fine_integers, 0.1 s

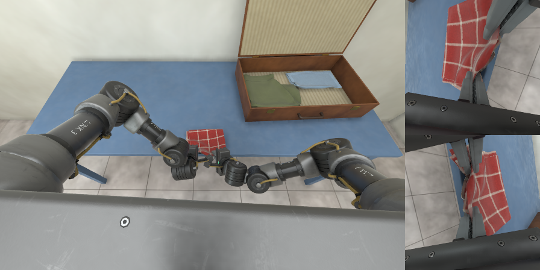R 435 -37 22, 65 34 -67, 70 7 71, 3. L 443 48 30, 69 -15 -71, -72 -3 -69, 3. Base. Head 3 60. Camera 117 3 751, 50 3 -87, 5 -100 0
43533,-3739,2249,16412,20333,10557,314,44280,4803,2956,-17873,18432,-8866,308,0,0,0,513,10482

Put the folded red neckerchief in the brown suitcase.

43387,-3938,2178,16411,20371,10468,0,44271,5185,2845,-17891,18355,-8735,2008,2,0,0,509,10482
